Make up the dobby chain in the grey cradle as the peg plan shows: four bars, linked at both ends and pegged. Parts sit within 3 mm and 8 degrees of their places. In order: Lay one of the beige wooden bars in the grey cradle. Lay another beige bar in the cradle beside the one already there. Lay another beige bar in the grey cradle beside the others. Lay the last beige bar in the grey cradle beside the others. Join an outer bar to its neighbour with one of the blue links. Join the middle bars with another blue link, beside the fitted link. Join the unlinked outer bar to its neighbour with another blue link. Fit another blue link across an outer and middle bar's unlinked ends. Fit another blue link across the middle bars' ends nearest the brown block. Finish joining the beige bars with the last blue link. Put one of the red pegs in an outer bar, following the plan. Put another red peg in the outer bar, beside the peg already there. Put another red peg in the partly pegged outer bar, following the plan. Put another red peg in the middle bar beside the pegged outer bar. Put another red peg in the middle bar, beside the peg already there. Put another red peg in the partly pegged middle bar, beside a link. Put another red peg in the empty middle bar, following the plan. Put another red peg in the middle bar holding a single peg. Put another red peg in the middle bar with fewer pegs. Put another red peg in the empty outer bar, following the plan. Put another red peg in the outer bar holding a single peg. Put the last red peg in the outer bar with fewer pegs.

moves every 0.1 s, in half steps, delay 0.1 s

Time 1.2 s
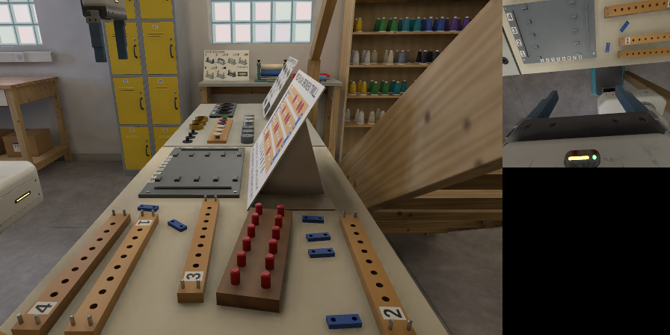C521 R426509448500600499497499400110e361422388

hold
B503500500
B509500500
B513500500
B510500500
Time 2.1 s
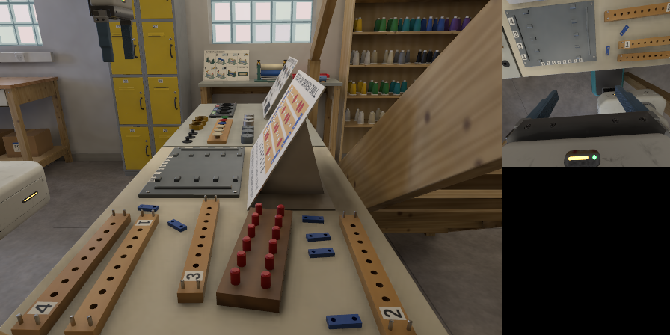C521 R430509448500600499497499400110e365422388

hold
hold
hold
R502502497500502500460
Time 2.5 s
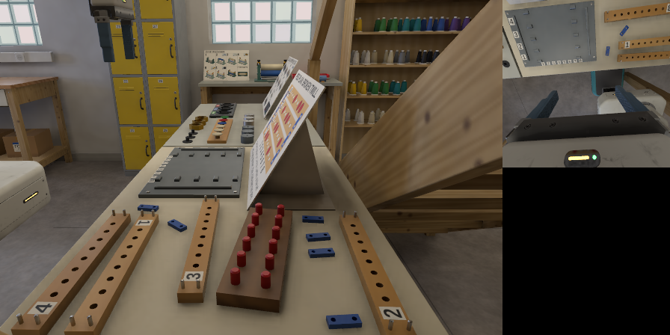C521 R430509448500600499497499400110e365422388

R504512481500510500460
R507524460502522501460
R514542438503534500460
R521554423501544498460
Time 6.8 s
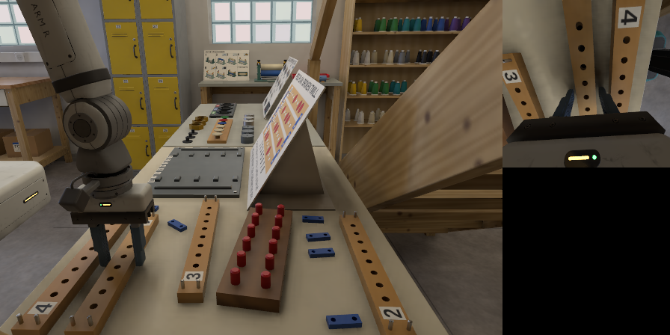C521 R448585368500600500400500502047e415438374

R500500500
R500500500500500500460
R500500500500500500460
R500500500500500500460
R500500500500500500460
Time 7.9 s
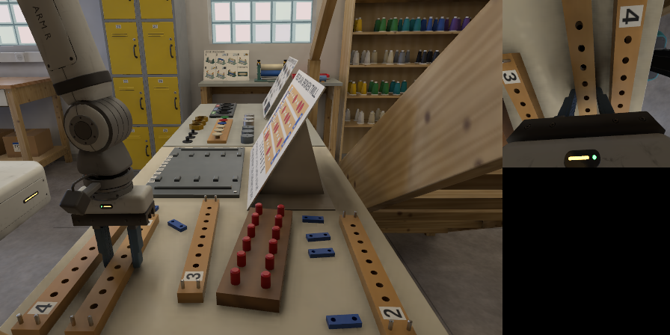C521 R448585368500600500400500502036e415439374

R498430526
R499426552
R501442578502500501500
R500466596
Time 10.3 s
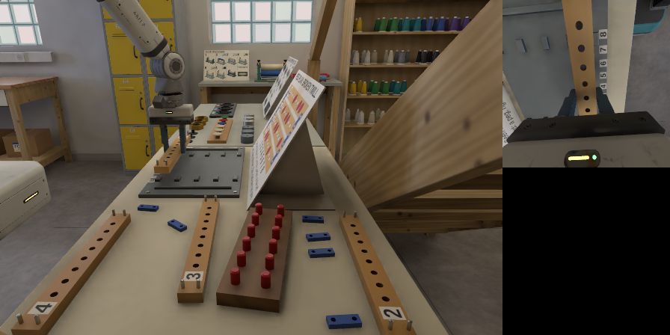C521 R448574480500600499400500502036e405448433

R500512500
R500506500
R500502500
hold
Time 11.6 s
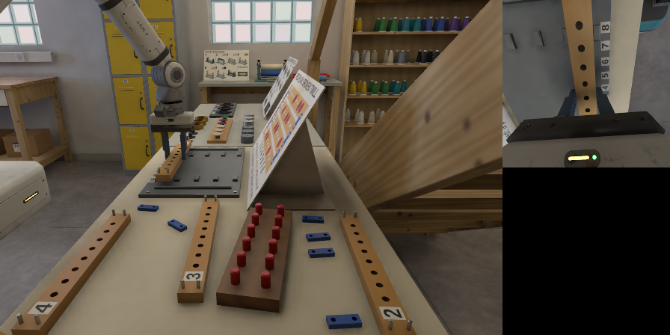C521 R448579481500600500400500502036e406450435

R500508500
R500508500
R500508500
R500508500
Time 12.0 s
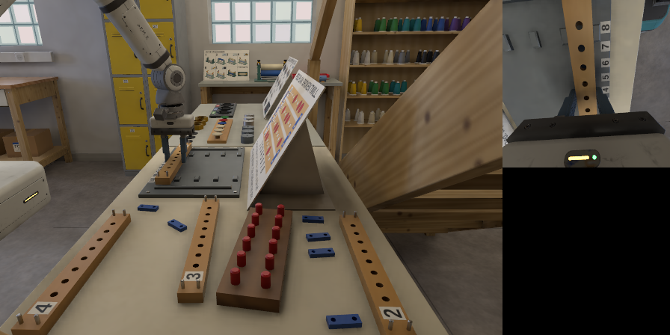C521 R448581480500600500400500503036e407451435

R500508500
R500508500
R500506500
hold
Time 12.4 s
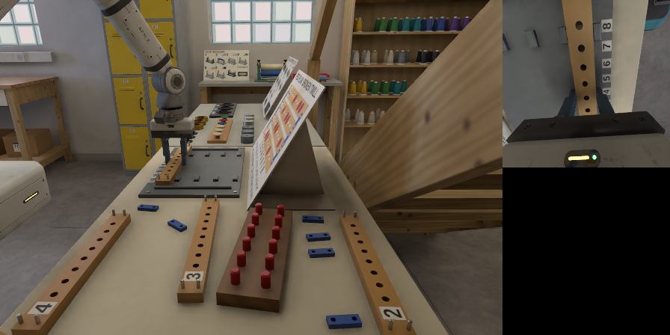C521 R448583480500600500400500503036e408452436

hold
R500498500
hold
R500500500500500500500
hold
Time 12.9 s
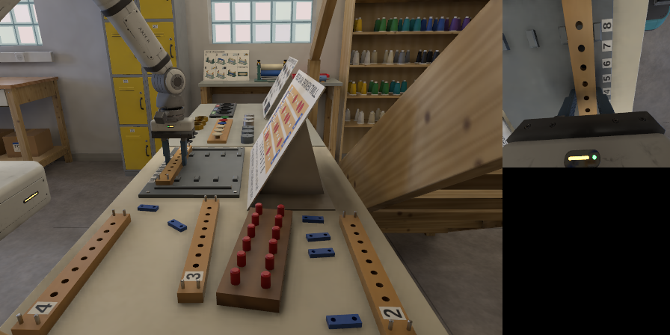C521 R448583480500600500400500503036e408452436

R500500500500500500515
R500502500500500500505
hold
hold
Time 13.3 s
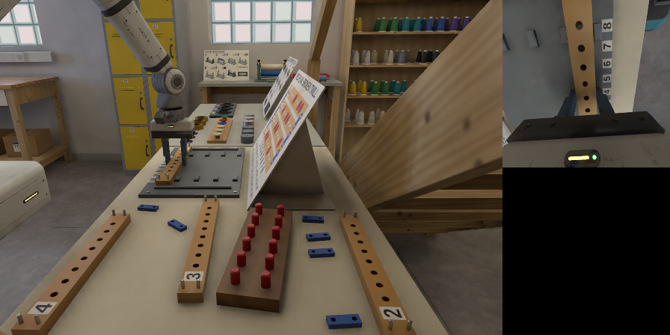C521 R448583480500600500400500503038e408452436

hold
R498500499
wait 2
R500474500
R504450495
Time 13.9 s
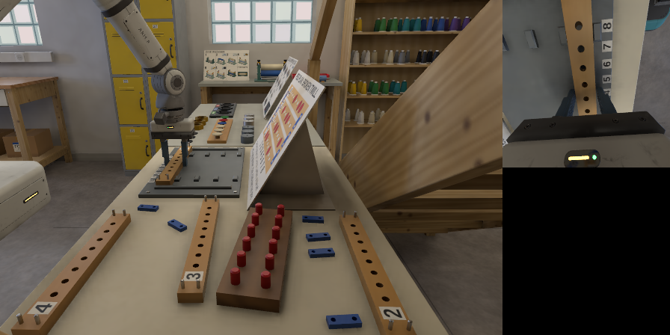C521 R448583480500600499400500503041e408452436

R517440468
R533446437500500500506
R547462418
R550482407
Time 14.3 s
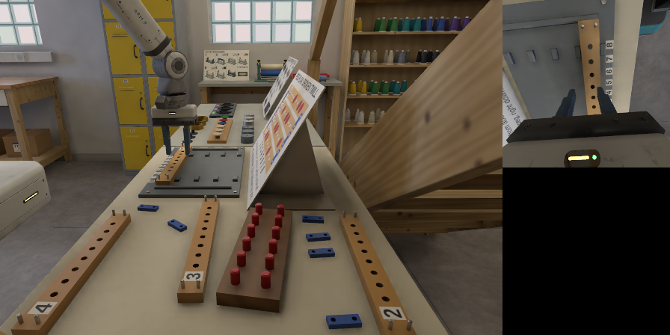C521 R453571472500600500400500503041e406446429

R552494404500502500500
R555498401
R555500401
R554500403
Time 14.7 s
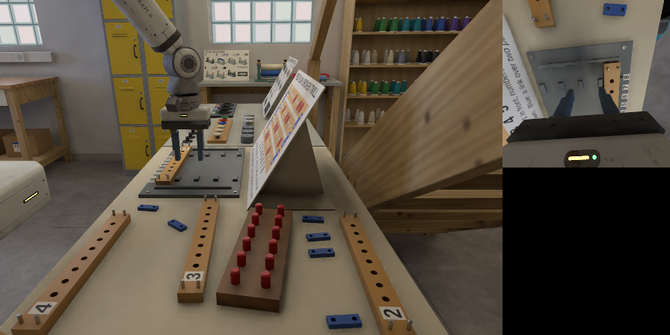C521 R464570451500600501400500503047e410443418

R554500403
R554500403
R554500403
R554498403498502499500
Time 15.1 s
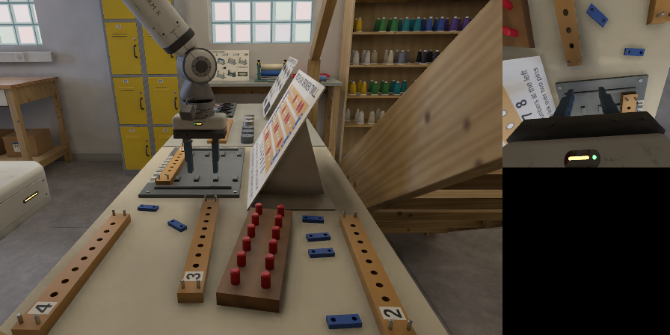C521 R475570431500600501400500503047e416443407

R555498404
R560500405
R566502409
R571500413
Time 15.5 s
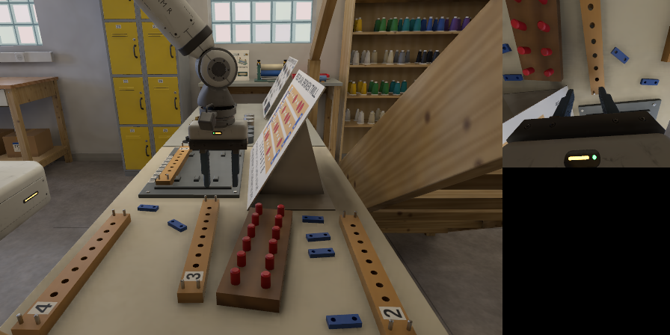C521 R487570410500600501400500504047e422445398

R574498418
R578498423
R583500427
R587500431498502499500
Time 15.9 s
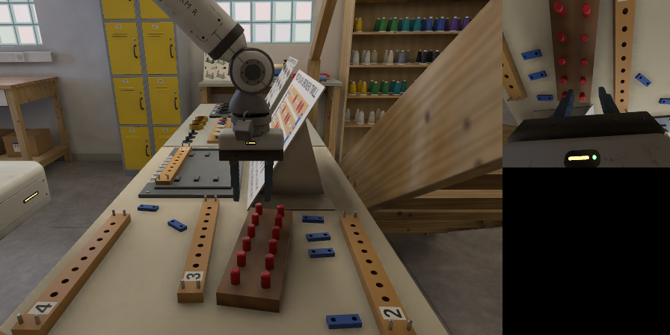C521 R503570393500600500400500504047e430451389

R591500436
R593500440
R593500443
R595500444
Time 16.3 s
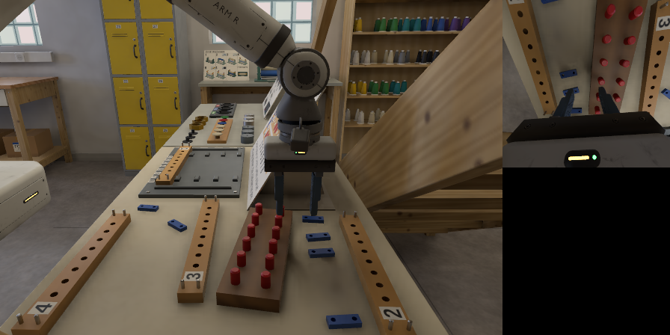C521 R522570380500600500400500505047e440462382

R595504444
R594510446
R578520453
R558528466
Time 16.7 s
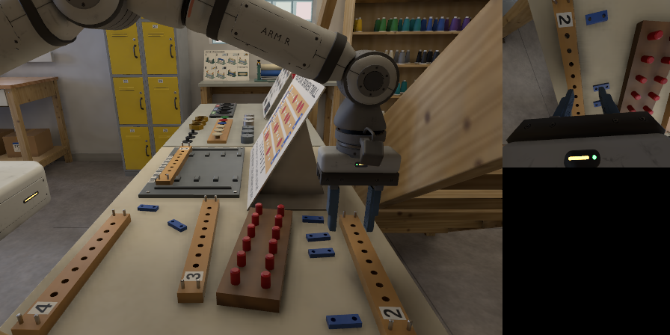C521 R542571368499600500400499505047e452483376

R532528481
R512524494
R503514500
R500508500
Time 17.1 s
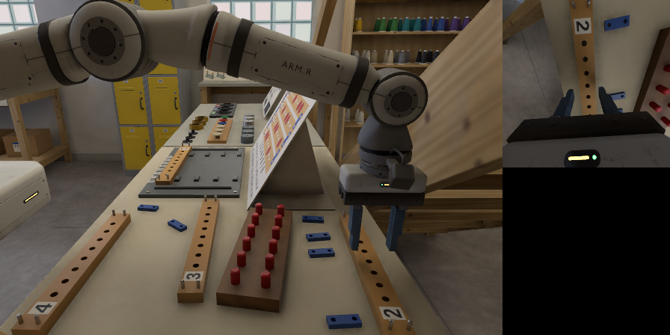C521 R548577365500600500400500505047e457499374

R500502500500502500500
hold
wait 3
R500502500
R497506500
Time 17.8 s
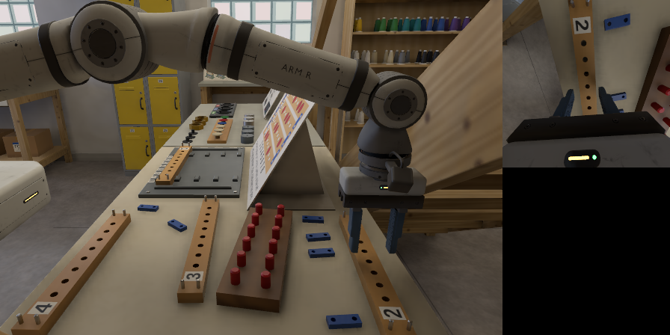C521 R548578365500600500400500506047e457500374

R497510500
R497510500
R497512500500502500500
R497512500
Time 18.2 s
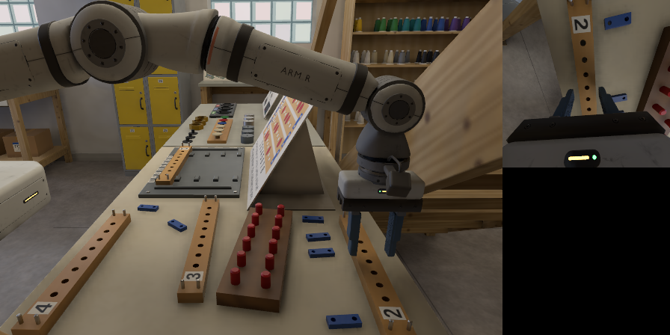C521 R547580365500600500400500506047e457500374

R497510500
R497510500
R498510499
R500512500
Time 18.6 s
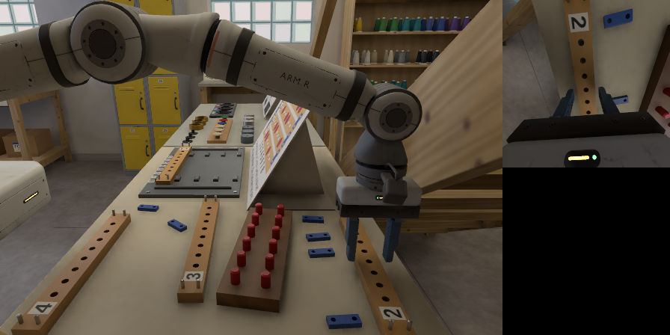C521 R547582365500600500400500507047e457500374

R500512500
R500510500
R500508500
R500506500
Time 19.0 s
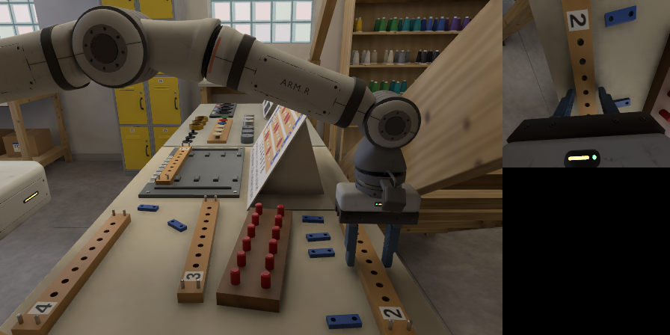C521 R547585365500600500400500507047e457501374

hold
R497500500500500500460
R498500499500500500460
R500498500500500500460
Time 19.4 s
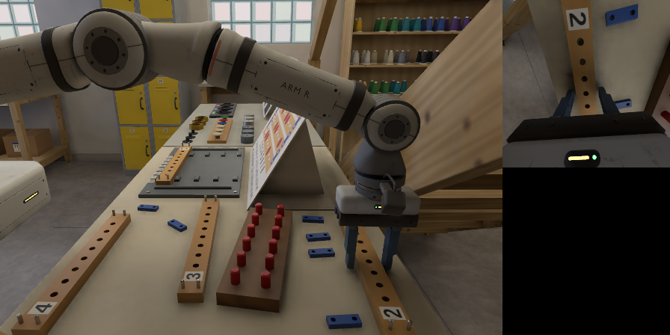C521 R547585365500600500400500507044e457502374

R500500500500500500490
R500500500500500500490
R500500500500500500490
hold
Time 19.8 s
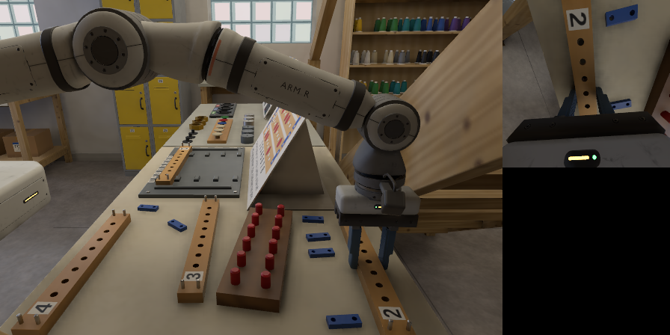C521 R547585365500600500400500507036e458502374

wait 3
R497474500
R493448502500498500500
R472426507500486500500
R445422513500472500500
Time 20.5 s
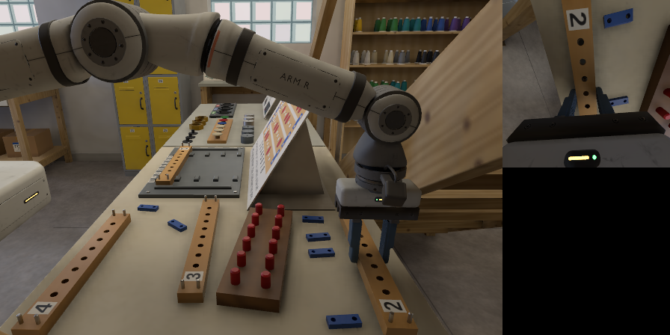C521 R547581365500600500400500507036e457498374

R419438521500458500500
R399462524500450500500
R391486525500446500500
R390494527499444502500
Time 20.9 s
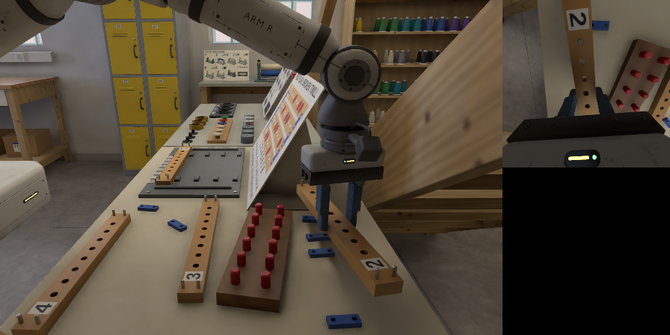C521 R531569369501600500402501479036e446471376

R390498527499444502500
R390500527500444503500
R390500527500444503500
R390500527499444502500
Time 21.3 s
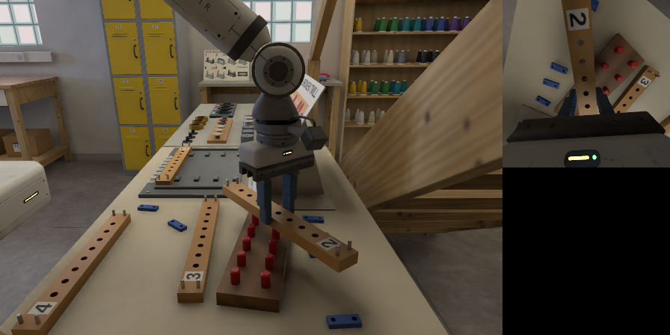C521 R508568374501600500419500441036e433453379

R391498528500444500500
R391498531500444500500
R398498538499442502500
R407500547499440502500
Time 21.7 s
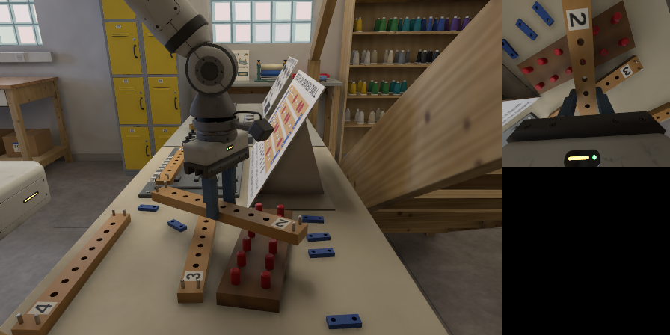C521 R485568381501600500450500413036e420442382

R421500558500440503500
R432500567500440503500
R447498577500440500500
R458498589500440500500
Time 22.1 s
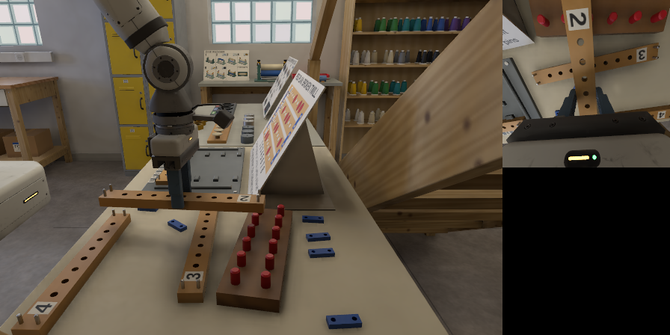C521 R468568392500600500492500400036e410436387

R472498600502440501500
R484500608502442501500
R494500614500442500500
R499498614500444500500
